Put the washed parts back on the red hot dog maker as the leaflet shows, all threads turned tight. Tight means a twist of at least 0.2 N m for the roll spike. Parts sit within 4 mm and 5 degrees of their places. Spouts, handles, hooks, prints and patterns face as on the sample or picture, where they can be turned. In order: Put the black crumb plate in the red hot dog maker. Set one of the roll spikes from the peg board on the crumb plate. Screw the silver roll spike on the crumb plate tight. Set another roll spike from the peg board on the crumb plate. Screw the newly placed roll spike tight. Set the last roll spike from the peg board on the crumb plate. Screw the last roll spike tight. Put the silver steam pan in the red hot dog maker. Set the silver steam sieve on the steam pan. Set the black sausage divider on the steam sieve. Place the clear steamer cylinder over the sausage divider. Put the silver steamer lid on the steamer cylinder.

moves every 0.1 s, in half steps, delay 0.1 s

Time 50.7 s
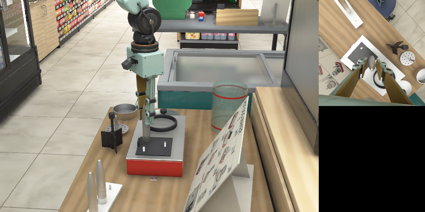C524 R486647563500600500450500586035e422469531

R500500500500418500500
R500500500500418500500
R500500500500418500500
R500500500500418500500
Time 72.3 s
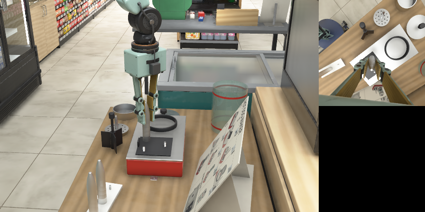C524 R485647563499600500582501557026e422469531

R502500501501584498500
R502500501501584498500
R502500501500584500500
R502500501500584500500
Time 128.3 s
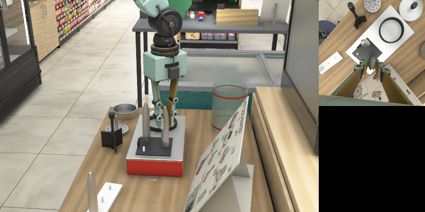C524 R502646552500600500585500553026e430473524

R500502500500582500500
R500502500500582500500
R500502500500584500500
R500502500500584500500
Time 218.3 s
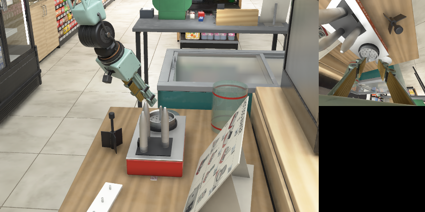C524 R481640589541581542427501569050e412462533

R399490460504458500500
R404492450504458500500
R414494439506460501500
R424494433505464503500
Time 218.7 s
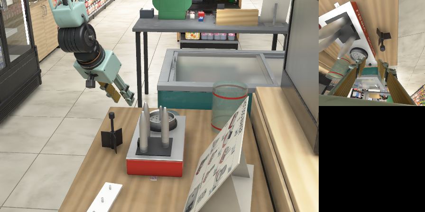C524 R461637580529579554411502546050e409457523

R438500438504470502500
R454508453501480503500
R475520478500488504500
R490526502
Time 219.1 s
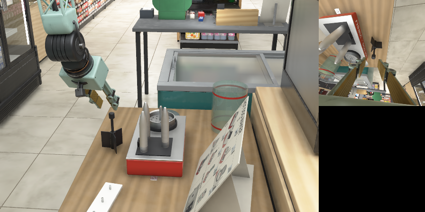C524 R450637568520577560405502530050e411456511

R499522511
hold
R500502500
hold
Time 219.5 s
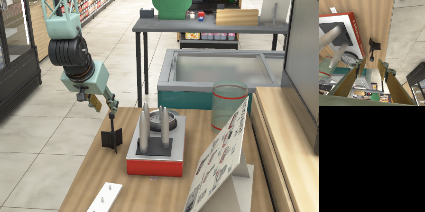C524 R449641569518578560404500528050e416459512

hold
R503512508
R504524518
R511540531
R510548537
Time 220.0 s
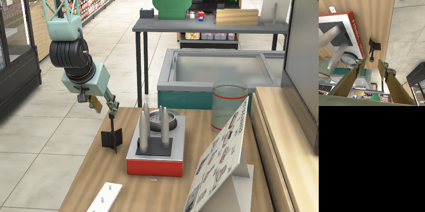C524 R450642570518578560404500528050e418461514

R511546535
R507536529
R506524519
R504518514
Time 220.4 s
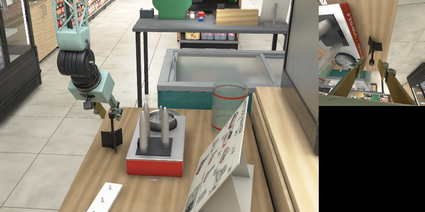C524 R452652578517578560404500528050e426469523

R501508507
hold
R500500500
R500500500500500500460
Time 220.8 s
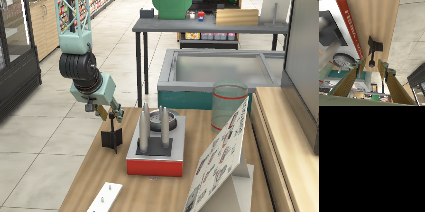C524 R453655580518578560404500528050e427471525

R500500500500500500460
R500500500500500500460
R501500498500500500460
hold
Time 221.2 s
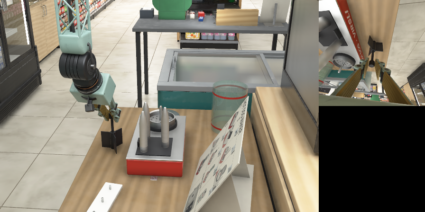C524 R452655580518578560404500528026e427471525

R500500500
hold
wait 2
R500480500
R502456501
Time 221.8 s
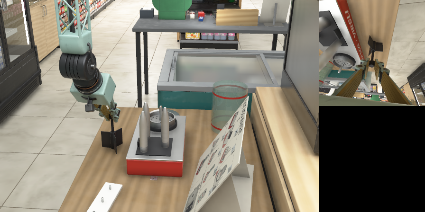C524 R453655580518578560404500528020e427471525

R506426501500504500500
R518408505500510500500
R531396510500518500500
R546396515500522500500
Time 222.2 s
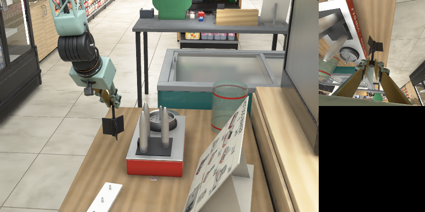C524 R455638581520578559406500533020e414460520

R563406522500524500500
R576416527501524498500
R588430530501524498500
R595442534502524496500
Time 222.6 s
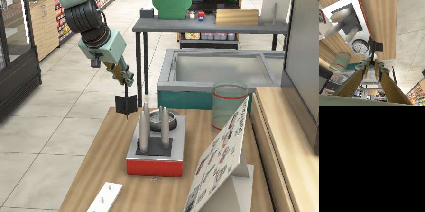C524 R469619585529579554412499548020e397448516

R602454538502524496500
R602464538502524496500
R592482530502518496500
R573498525503512495500
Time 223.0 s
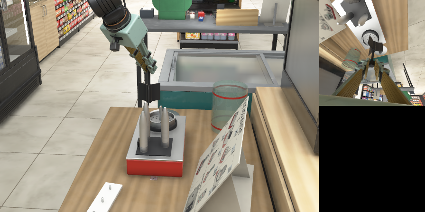C524 R490611593537579549421499562020e396448518

R544516516
R519524508
R504518502
hold
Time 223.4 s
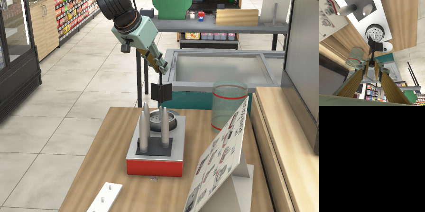C524 R498613596540578548424500564020e401453522

R496502498499500502500
R498502499
hold
hold
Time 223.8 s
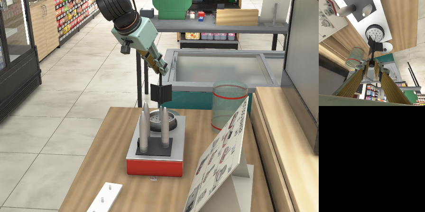C524 R498614595540578548424500565020e402453522

hold
R500508500
R500518500
R500524500501502498500
R498526499
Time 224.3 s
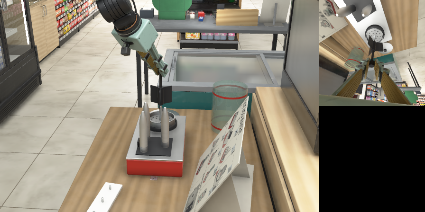C524 R498616595540578548424500564020e403454523

R498536499
R500548500
R502554501
R500550500
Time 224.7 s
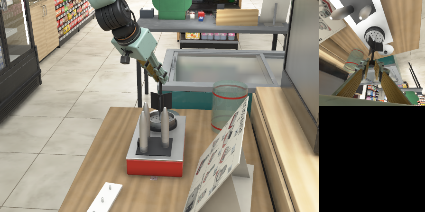C524 R498622595541578548424500565020e408458526

R500538500
R498524499
R498510499
hold
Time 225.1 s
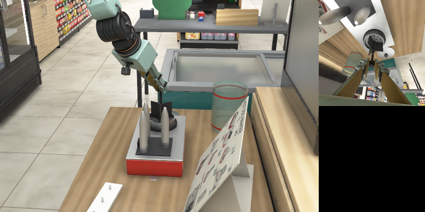C524 R498632595541577548424500565020e414463529

hold
hold
R500502500500500500520
hold
hold
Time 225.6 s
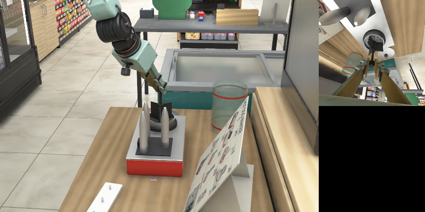C524 R498633595541577548424500565019e414463529

hold
hold
hold
R501490503
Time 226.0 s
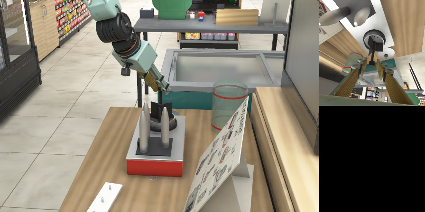C524 R498633595541577548424500565040e414463529

R501472503
R510456507502502496540
R525448517501504494540
R547464536500508496540
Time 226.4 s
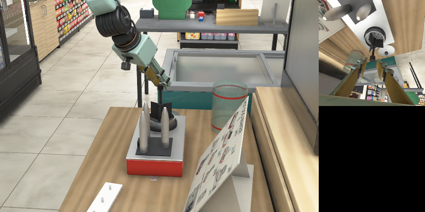C524 R499626596543576548425501566040e411460528

R567488549497514501540
R585514554496518503540
R595522552496522503540
R601522544496526503540
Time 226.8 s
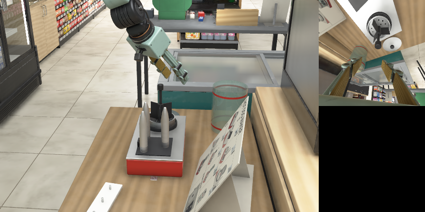C524 R511624605546578543431501572081e413463534

R606520535496528503540
R610518526498528504540
R618512517501528503540
R619510510502526501537
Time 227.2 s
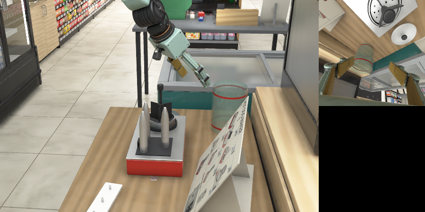C524 R534631614550581530448501585146e422475544

R608512505503522499500
R585514502504514497500
R556514500
R531512501
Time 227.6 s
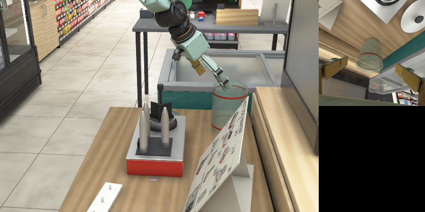C524 R552635615552582524459499591176e432487548

R515504501500502496500
R505502498
hold
hold
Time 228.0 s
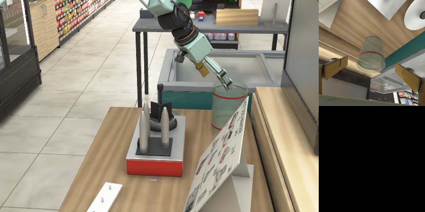C524 R555636616553581523460500592176e434490549

hold
R512514504
R522532509
R539558516
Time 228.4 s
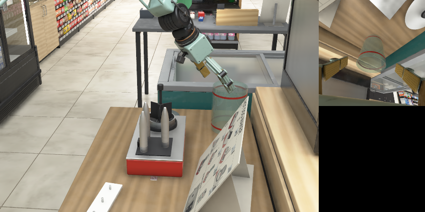C524 R557638616554581523460500592176e435491549

R548568521
R548568521
R541556517
R528534510
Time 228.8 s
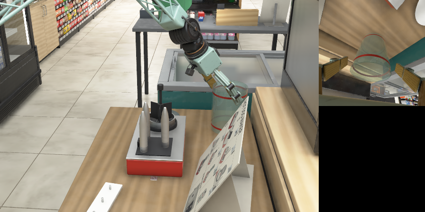C524 R565652620553582523460500592176e443504554

R520526506
R510510503
R504502500
hold
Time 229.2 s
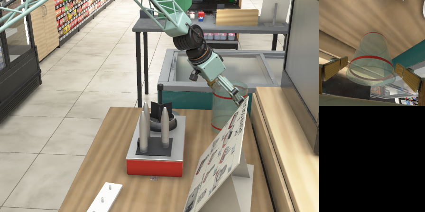C524 R569656621553581523460500592176e447511555

R500500500501500498460
R500500500501500498460
R500500500500500500460
R500500500500500500460
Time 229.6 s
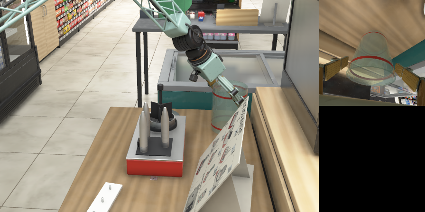C524 R569656621554581524460500592167e447511555

R500500500500500500460
R500500500500500500460
R500500500500500500490
R500500500500500500490
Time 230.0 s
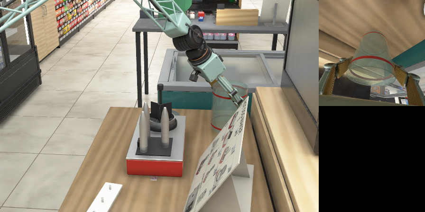C524 R569656621554581524460500592139e447511555

R500500500500500500490
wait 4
R500482500
R500458500
R500426500
R498402499
R492390498
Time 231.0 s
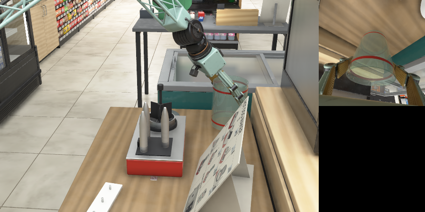C524 R569649621554581524460500592139e444506554

R484386496500502500500
R468394488500506500500
R449404480500510500500
R432414475500512500500
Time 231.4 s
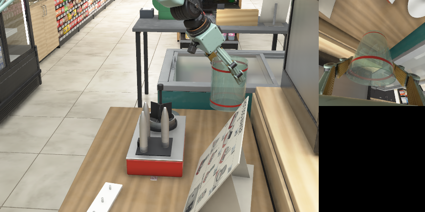C524 R565626620554581523462500592139e436492550

R420428472499514502500
R413438468499516502500
R409440466496516503500
R407442467496514503500
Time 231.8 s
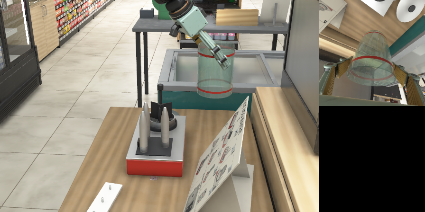C524 R552612615557580519469499595139e421475545

R407442467498514504500
R408442465498514504500
R409442466498516504500
R409444466498516504500
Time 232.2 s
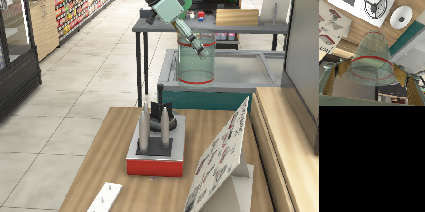C524 R530598607559580513480499598139e404460540

R409444468499514502500
R410444469499512502500
R414452471498510504500
R428482474498508504500
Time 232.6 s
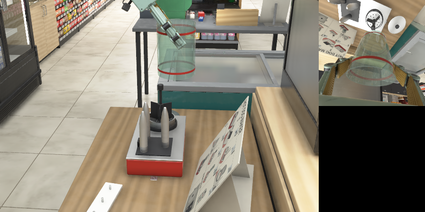C524 R511586600560580507490499599139e387449533

R447518481
R472562490
R488592496
R500602500498502504500
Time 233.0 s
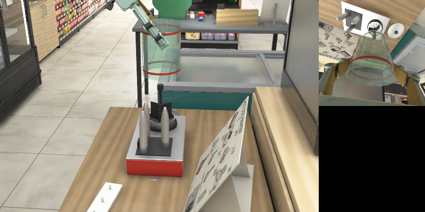C524 R499589596560580505493499600139e381446532

R498590499
R496562498499500502500
R498538499
R496516500
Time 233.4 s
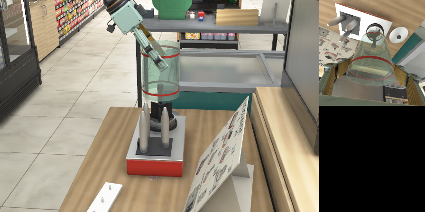C524 R499608596559581504494500600139e390453540

hold
R498498499
hold
R500502500
